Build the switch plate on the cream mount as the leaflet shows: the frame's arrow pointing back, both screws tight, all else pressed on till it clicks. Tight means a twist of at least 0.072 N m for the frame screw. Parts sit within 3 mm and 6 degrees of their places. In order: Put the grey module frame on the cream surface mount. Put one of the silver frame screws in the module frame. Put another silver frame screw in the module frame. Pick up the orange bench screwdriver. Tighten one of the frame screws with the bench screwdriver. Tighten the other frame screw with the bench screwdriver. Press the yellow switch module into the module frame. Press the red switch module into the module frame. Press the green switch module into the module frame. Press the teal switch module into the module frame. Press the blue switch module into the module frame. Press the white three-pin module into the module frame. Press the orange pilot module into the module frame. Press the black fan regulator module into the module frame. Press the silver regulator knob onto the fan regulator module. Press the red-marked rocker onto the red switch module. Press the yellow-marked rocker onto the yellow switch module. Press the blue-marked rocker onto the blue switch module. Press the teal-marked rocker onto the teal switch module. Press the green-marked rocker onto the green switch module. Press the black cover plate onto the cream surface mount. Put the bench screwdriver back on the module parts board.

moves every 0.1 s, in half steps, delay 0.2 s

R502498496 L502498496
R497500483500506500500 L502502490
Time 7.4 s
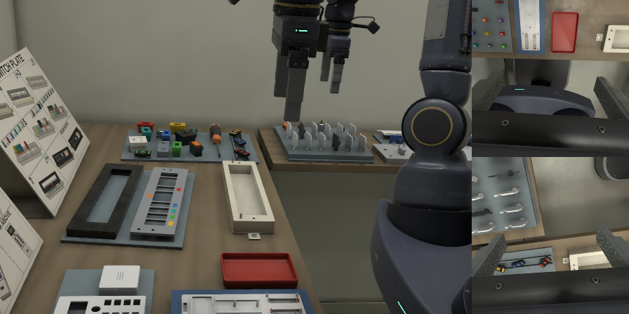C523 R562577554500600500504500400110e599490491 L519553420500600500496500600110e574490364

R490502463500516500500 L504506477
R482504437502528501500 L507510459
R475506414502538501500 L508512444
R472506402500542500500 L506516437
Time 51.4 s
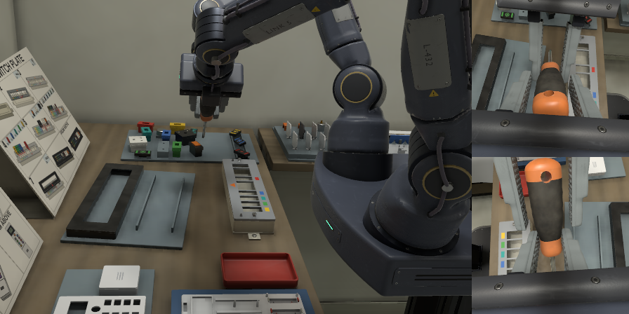C523 R488580486506574433400500491027e544501564 L488574484493571570600500509045e551494408

hold
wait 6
R503500499500498500522
hold
hold
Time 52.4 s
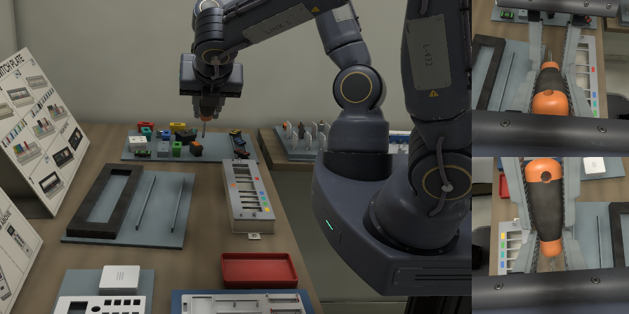C523 R488580486506574433400500491027e544501564 L488574484494571570600500509033e551494408

hold
hold
hold
R501496503
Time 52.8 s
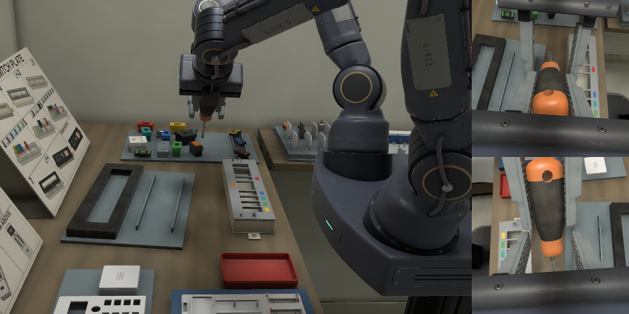C523 R488580486506574433400500490049e543502564 L488574484493571570600500509033e551494408

R501480513
R499464532
R492450556
R485448577
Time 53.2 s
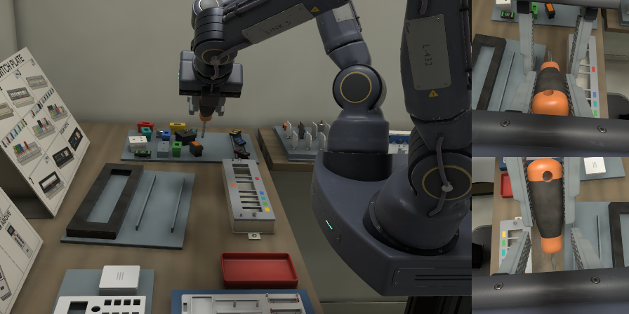C523 R488577488506574433400500490049e544501564 L488574484494571570600500509033e551494408

R472466591
R467486593
R477498560
Le495504491
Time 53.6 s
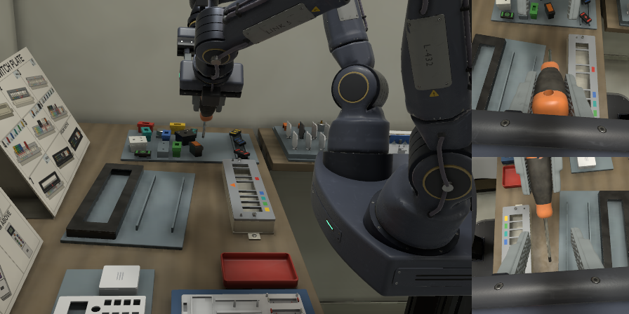C523 R483569505506574433400499490049e551499565 L488574484494571570600500509033e551494408

hold
R492500523 L506498507500498500500e495504491
R473500565e484518521 L510498522500494500500
R460502594e476528529 L511500534494478499500
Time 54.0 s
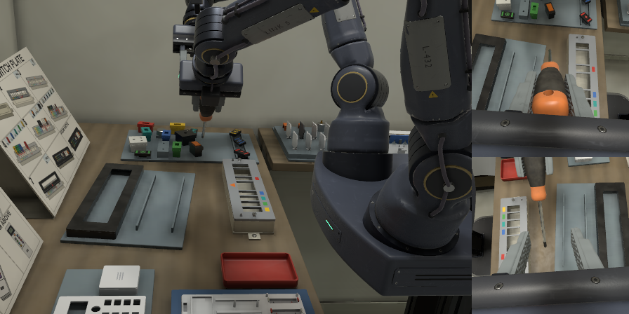C523 R481569511506574433400500490049e550500566 L488574484493571570600500509033e551495407

R459502600e472532529 L509502539486454498500
R461500596e471532526 L510502537483442494500
R465500587e470532524 L509500533485444493500
R466502581e468536523 L508500530486444492500
